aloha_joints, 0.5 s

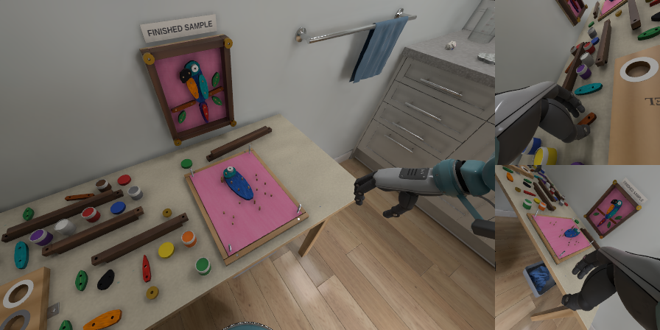R joints 12 52 6 128 75 -83 -19, 402 -290 145, 0 0 -100, 64 77 0, 44, tips 15 17 125, 23 75 125, 6 76 126. L joints 6 102 -65 74 26 38 58, 286 646 23, 0 0 -100, -96 27 0, 24, tips 15 -27 124, 24 -66 126, 7 -66 125. Torso joints 263. Base. Head 0 49. Camera 164 0 555, 66 0 -75, 0 -100 0
[0.099, 1.772, -1.133, 1.297, 0.457, 0.655, 1.020, 0.25, 0.015, -0.027, 0.124, 0.024, -0.066, 0.126, 0.007, -0.066, 0.125, 0.202, 0.914, 0.109, 2.226, 1.313, -1.447, -0.331, 0.46, 0.015, 0.017, 0.125, 0.023, 0.075, 0.125, 0.006, 0.076, 0.126, 0.263, 0.000, 0.000, 0.000, 0.000, 0.849]

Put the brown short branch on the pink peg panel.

[0.095, 1.741, -1.123, 1.274, 0.444, 0.648, 1.019, 0.19, 0.015, -0.031, 0.124, 0.024, -0.061, 0.125, 0.007, -0.061, 0.125, 0.203, 0.913, 0.107, 2.226, 1.312, -1.447, -0.330, 0.46, 0.015, 0.017, 0.125, 0.023, 0.075, 0.125, 0.006, 0.076, 0.126, 0.263, 0.000, 0.000, 0.000, -0.001, 0.849]
